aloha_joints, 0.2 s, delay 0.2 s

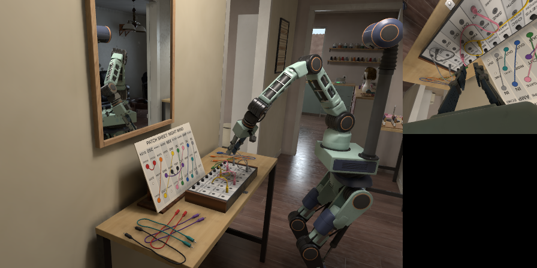R joints -19 35 15 94 133 -57 -71, 580 159 988, 34 -38 -86, 76 65 1, 24. Torso joints 360. Base. Camera 622 1502 1450, 8 -96 -28, -99 -9 3
[-0.339, 0.603, 0.256, 1.638, 2.313, -0.993, -1.232, 0.17, 0.360, 0.000, 0.000, 0.000]

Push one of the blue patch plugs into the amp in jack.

[-0.182, 0.631, 0.272, 1.499, 2.510, -1.100, -1.279, 0.17, 0.360, 0.000, 0.000, 0.000]
